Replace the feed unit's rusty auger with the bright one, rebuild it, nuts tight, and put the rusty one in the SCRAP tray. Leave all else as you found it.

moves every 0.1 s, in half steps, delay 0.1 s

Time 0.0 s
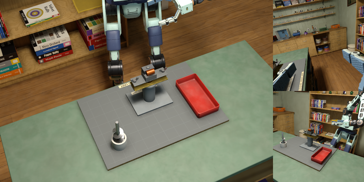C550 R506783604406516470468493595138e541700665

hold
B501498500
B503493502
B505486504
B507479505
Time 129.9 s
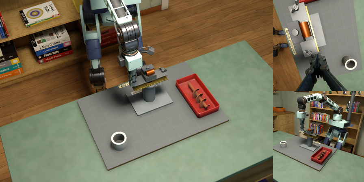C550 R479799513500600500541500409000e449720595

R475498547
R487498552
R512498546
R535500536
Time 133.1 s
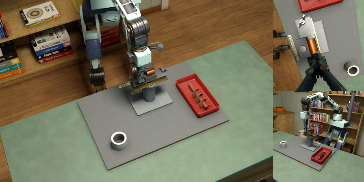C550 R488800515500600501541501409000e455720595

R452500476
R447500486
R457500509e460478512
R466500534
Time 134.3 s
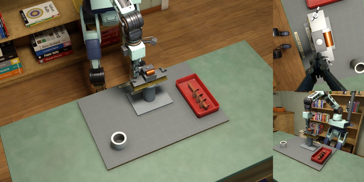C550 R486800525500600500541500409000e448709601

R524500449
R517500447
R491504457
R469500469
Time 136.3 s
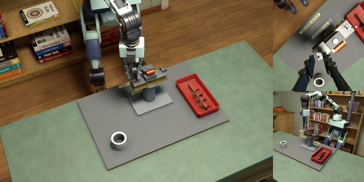C550 R482794519500600500600500490027e445715597

R501520501500526500500
R500518500500526500500
R500512500500522500500
R501512501500518500473
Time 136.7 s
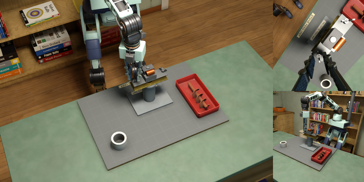C550 R483798519500600500596500472027e445716597

hold
R501502499
hold
hold
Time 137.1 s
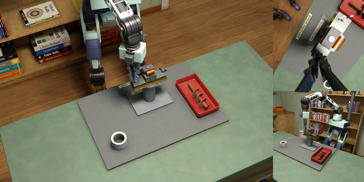C550 R483799519500600500595500468003e446716597

hold
R500500500500504500500
R500500500500526500500
R500500500500550500500
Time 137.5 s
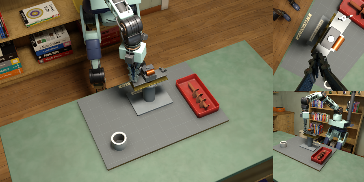C550 R483799519500600500590500456003e446715597

R500500500500560500500
R500500500500562500500e506496500
R500500500501560499500
R500500500501560499500
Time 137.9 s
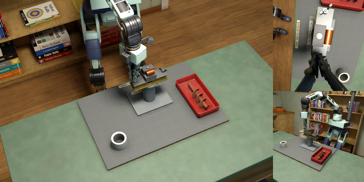C550 R483799519500600500562500421003e448714598

R500500500500554500500
R500500500500548500500
R500500500500544500500
R500500500500542500500
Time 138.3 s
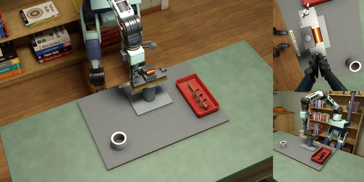C550 R483799519500600500535500406003e450713599

R500500500500534500500
R500500500500522500500
R500500500501518499500
R500500500500518500500
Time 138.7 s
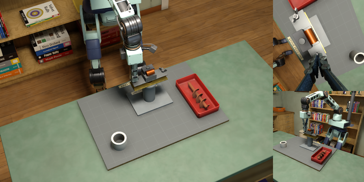C550 R483799519500600500516500401003e451713599

R500500500500518500500
R500500500500518500500
R500500500500518500500
R500500500500516500500e496502498
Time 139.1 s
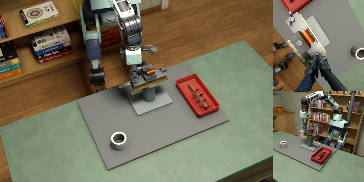C550 R483799519500600500506500400003e451712599

R500500500500516500500
R500500500500518500500
R500500500500520500500
R500500500500496500500
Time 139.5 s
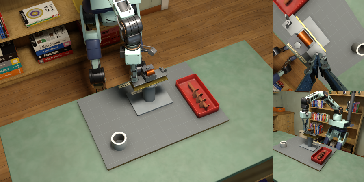C550 R483799519500600500496500400003e451712599

hold
hold
hold
hold
R500500500500496500513
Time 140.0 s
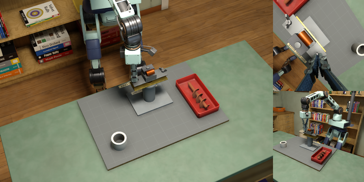C550 R483799519500600500500500400003e451712599

hold
hold
hold
R500492500
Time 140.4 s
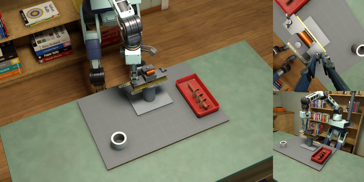C550 R483799519500600500501500400019e451712599

R500472500
R501446504497502497531
R504420513491508490500
R501410526484514479500
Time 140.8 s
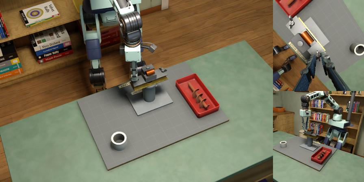C550 R483791520501600498500498400022e449706603

R502424538476522465500
R504448550473528455540e420404612
R504460553472532450540
R506466554470538449540
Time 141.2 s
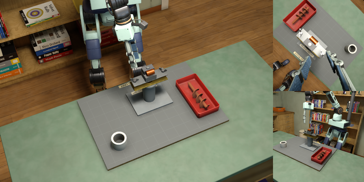C550 R484777529526594478480483404062e435685627

R506474548472542450536
R501486540476540455500e465466587
R498496531481538458500e456486561
R497502527485534465500e426510537
